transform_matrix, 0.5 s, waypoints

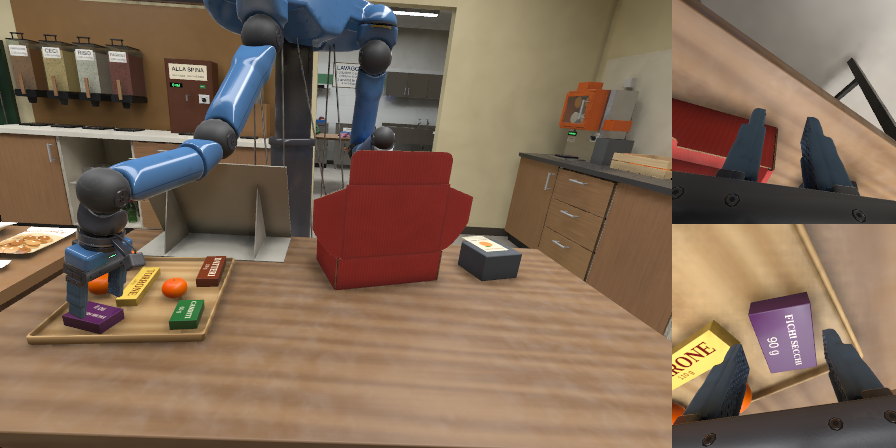R 379 -695 57, -20 -16 -97, 62 -78 0, 68. L 305 121 123, 26 -4 -97, 18 98 0, 34. Base. Camera 1092 -689 424, -75 58 -32, 59 80 6
right matrix: 0.757 0.620 -0.205 0.379 0.600 -0.785 -0.157 -0.695 -0.258 -0.004 -0.966 0.057; gripper: 0.068
left matrix: -0.950 0.175 0.258 0.305 0.170 0.985 -0.043 0.121 -0.262 0.003 -0.965 0.123; gripper: 0.034
base: 0.000 0.000 0.000

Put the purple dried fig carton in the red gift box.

right matrix: 0.757 0.622 -0.202 0.369 0.601 -0.783 -0.161 -0.705 -0.258 0.001 -0.966 0.022
